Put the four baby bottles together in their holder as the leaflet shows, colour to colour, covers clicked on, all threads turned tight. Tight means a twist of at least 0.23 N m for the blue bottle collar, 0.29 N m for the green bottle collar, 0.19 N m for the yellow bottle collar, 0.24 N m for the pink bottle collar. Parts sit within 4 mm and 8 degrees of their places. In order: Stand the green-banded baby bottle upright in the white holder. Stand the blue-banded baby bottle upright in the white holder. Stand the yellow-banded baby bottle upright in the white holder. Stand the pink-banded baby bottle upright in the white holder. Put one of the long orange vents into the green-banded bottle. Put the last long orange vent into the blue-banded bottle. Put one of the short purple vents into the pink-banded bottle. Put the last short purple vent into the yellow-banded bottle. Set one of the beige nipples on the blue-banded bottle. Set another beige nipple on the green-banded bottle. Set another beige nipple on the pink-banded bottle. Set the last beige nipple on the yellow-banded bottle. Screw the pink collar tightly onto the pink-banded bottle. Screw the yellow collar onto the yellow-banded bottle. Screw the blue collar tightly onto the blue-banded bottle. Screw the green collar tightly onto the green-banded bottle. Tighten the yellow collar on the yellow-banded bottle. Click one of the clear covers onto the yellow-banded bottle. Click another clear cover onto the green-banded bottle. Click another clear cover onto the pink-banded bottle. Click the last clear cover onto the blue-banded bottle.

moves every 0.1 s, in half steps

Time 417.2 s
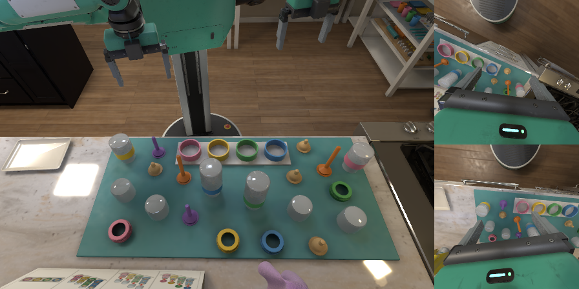C552 R452595379501600500596500526110e360555388 L554587402500600500596500527110e615544471

R499498503 L499498503
B502503497
B509512489
B518523478
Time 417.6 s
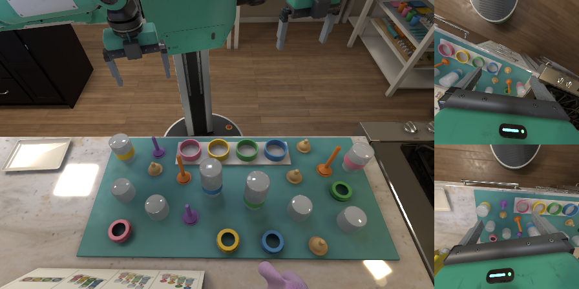C552 R451595379501600499597499525110e361555388 L554586401500600500597500525110e617544468

B526533469
B532540462
B535545458
B537547455
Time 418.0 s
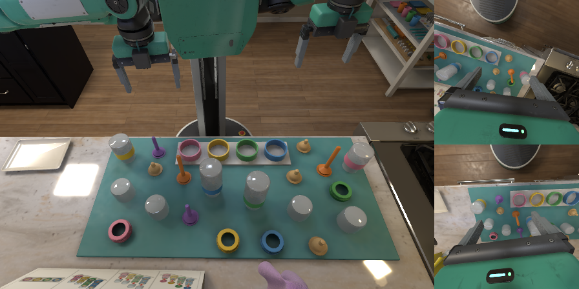C552 R459595370500600500599500513110e368555392 L564587379500600501599500513110e631545442

B536545456
B533541460
B527534467
B519525476
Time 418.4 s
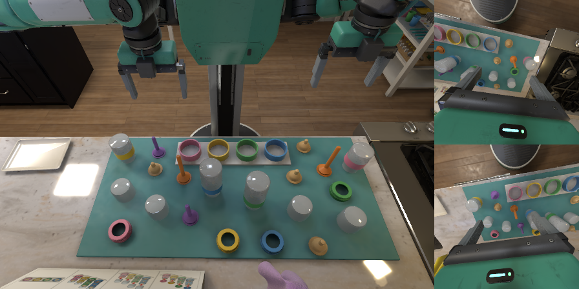C552 R464595363500600500600500501110e376555395 L569587360500600501600500502110e643544414

R494498506 B510514487
hold
hold
hold
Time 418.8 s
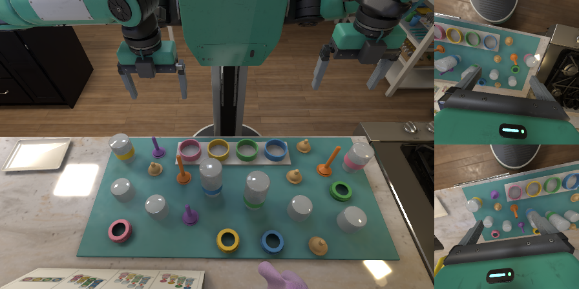C552 R463595363501600499600499500110e377555396 L568586359500600500600500500110e645544408

hold
hold
hold
hold
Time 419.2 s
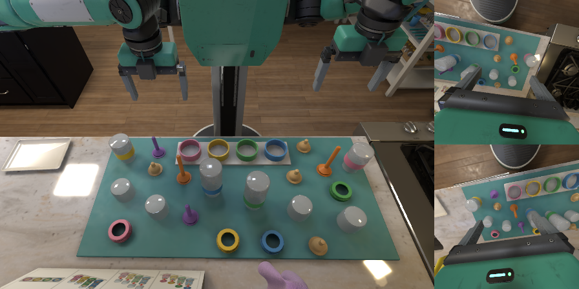C552 R464595362500600500600500500110e378555395 L569587358500600500600500501110e645544408

hold
hold
hold
hold
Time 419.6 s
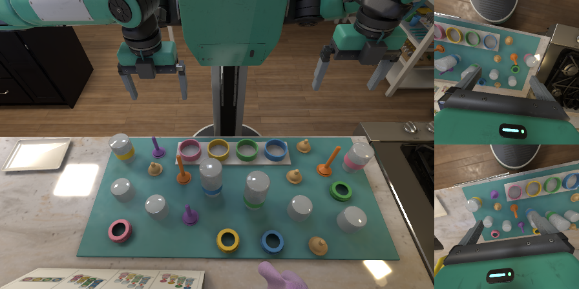C552 R464595362500600500600500500110e378555395 L568587358500600500600500501110e645544408

hold
R499500503e501496497 L499500503e499496496
Re499492496 Le501492494
Re499492496 Le501488494
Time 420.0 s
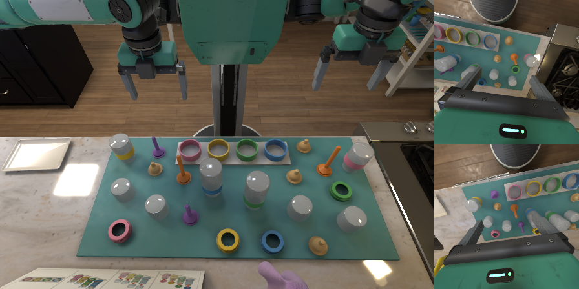C552 R464595362500600500600500500110e377554395 L568587358500600500600500500110e645543408

Re499490496 Le502486496
R499500503e498488497 Le502484496
Re498484497 Le501484494
Re499482496 Le503482493
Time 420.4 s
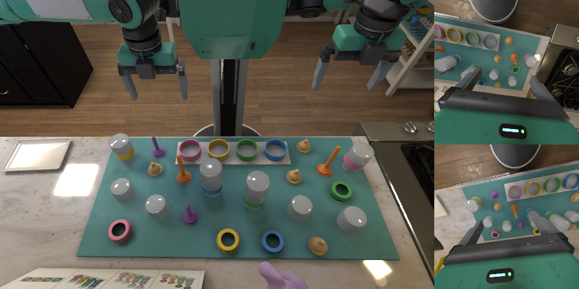C552 R464595362500600500600500500110e377551395 L568587358500600500600500500110e646540407

Re498482494 L501500502e503478493
R501500504e498480494 Le503476493
Re498478494 Le503476493
Re498478494 Le502476492
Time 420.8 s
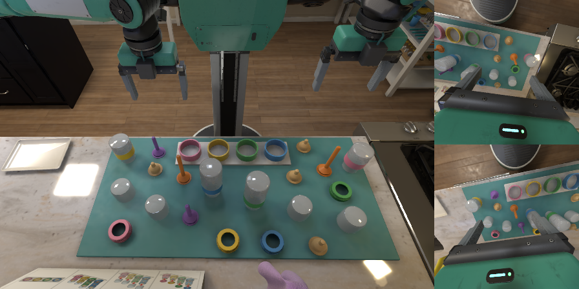C552 R464595362500600500600500500110e376547394 L568587358500600500600500500110e647535407

Re499478496 Le502474492
Re499478496 Le500474493
Re499480496 Le500476493
R499498503e499482496 Le500478493
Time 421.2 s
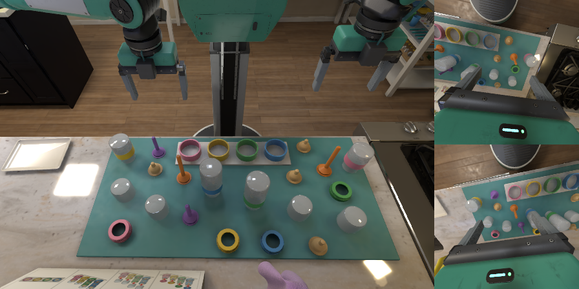C552 R464595362500600500600500500110e376542393 L568587358500600500600500501110e648529406

Re499482496 Le499480491
Re499482496 Le499480491
Re501482494 Le499478491
Re501482494 Le499478491
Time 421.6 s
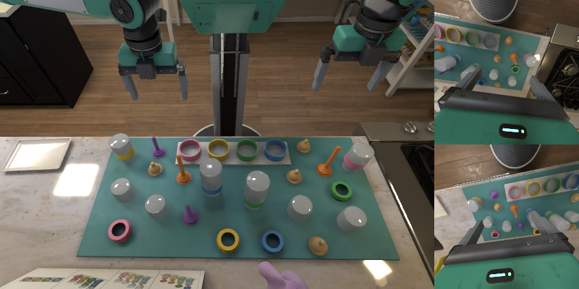C552 R464595362500600500600500500110e375537393 L568587358500600500600500500110e648524404

Re501480494 Le499476491
R499498503e501478494 Le499476491
Re501478494 L499498503e498474489
Re501480494 Le498476489
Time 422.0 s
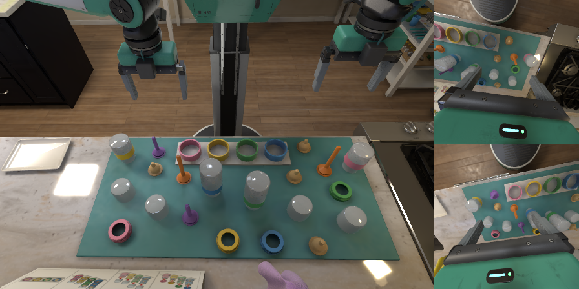C552 R464595362500600500600500500110e375533392 L568587358500600500600500500110e648519403

R501498504e502484496 L499498503e497482492
Re502488496 Le497486495
R499496503e501492497 Le497490495
Re499496498
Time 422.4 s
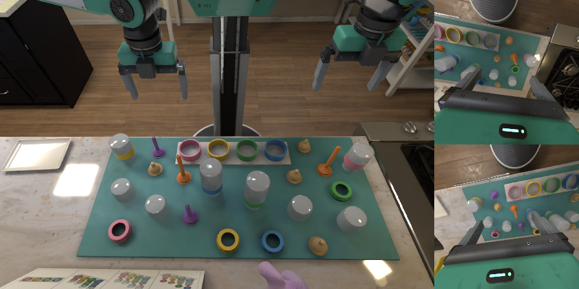C552 R464595362500600500600500500110e376530391 L568587358500600500600500500110e648515402

L499496503
hold
hold
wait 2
L499498498498500501500
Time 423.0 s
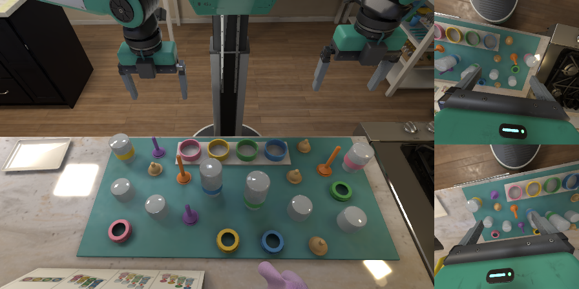C552 R464595362500600500600500500110e375529391 L568587358500600500600500500110e648515402

L496500493495504503500
L492502484491508504500
L488502475484510506500
L483502463480514509500
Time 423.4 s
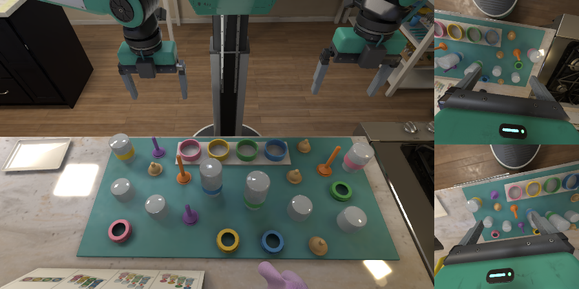C552 R464595362500600500600500500110e375529391 L567588354497600493600503495110e648516402

L479500454475518510500
L474498447469522511500e501506497
L468494442463528513500
L463488438458534513500
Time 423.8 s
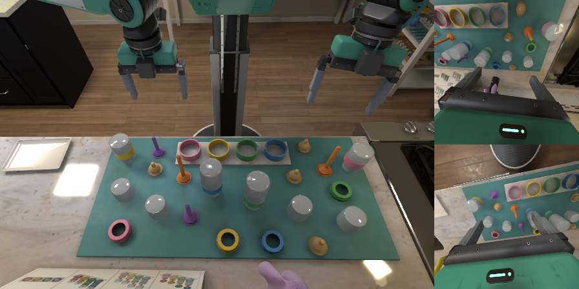C552 R464595362500600500600500500110e375529391 L562588342487595473597507478110e649518401

L458482434455538511500
L454474435449542510500
L447464439443548509500e501514497
L443456447438552508500
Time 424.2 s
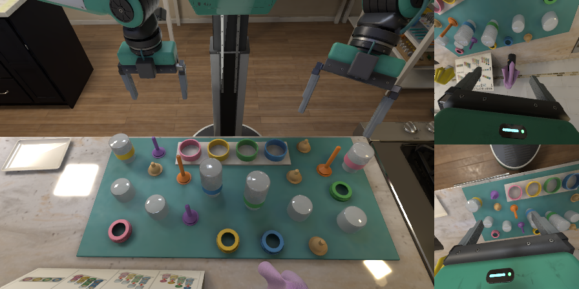C552 R464595362500600500600500500110e375529391 L552583328468579448585499447110e649521401

L437448460434556506500
L434442474432560502500
L432440492427564499500
L431442512423566496500
